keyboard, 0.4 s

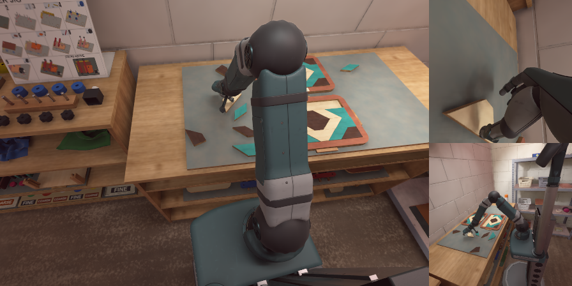R 51 661 686, 38 85 36, -71 2 71, 46, tips 16 5 125, 16 89 126, 6 44 74. Base. Head -13 57. Camera 712, 0 84 54, 100 0 0

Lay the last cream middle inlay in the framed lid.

> d12 f13 s4 i5 q4 l4 x1
